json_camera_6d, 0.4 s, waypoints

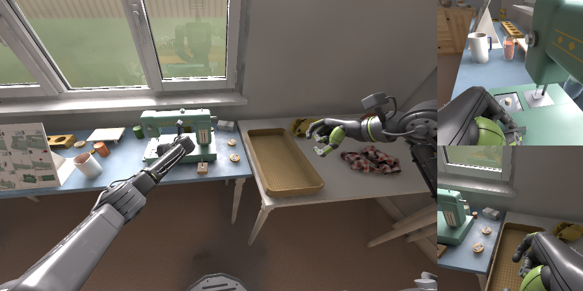R 280 -1 467, -50 61 61, 7 -68 73, 25, tips 17 19 106, 16 75 108, 6 43 74, -10 40 66, -21 39 60. L -261 26 795, -11 15 98, 99 -11 13, 0, tips 18 -38 124, 16 -55 127, 6 -45 62, -10 -43 56, -22 -42 51. Base. Camera 636, 0 -74 -68
{"right": {"position": [0.280, -0.001, 0.467], "rotation": [-0.864, -0.409, -0.294, 0.070, -0.675, 0.734], "gripper": 0.025, "thumb": [0.017, 0.019, 0.106], "index": [0.016, 0.075, 0.108], "middle": [0.006, 0.043, 0.074], "ring": [-0.010, 0.040, 0.066], "little": [-0.021, 0.039, 0.060]}, "left": {"position": [-0.261, 0.026, 0.795], "rotation": [-0.129, -0.982, 0.136, 0.985, -0.112, 0.128], "gripper": 0.000, "thumb": [0.018, -0.038, 0.124], "index": [0.016, -0.055, 0.127], "middle": [0.006, -0.045, 0.062], "ring": [-0.010, -0.043, 0.056], "little": [-0.022, -0.042, 0.051]}, "base": [0.000, 0.000, 0.000]}

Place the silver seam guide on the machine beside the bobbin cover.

{"right": {"position": [0.280, -0.001, 0.467], "rotation": [-0.864, -0.408, -0.294, 0.070, -0.676, 0.734], "gripper": 0.025, "thumb": [0.017, 0.019, 0.106], "index": [0.016, 0.075, 0.108], "middle": [0.006, 0.043, 0.074], "ring": [-0.010, 0.040, 0.065], "little": [-0.021, 0.039, 0.060]}, "left": {"position": [-0.261, 0.022, 0.792], "rotation": [-0.129, -0.982, 0.136, 0.985, -0.112, 0.129], "gripper": 0.002, "thumb": [0.018, -0.036, 0.124], "index": [0.016, -0.059, 0.126], "middle": [0.006, -0.045, 0.062], "ring": [-0.010, -0.043, 0.056], "little": [-0.022, -0.042, 0.051]}, "base": [0.000, 0.000, 0.000]}
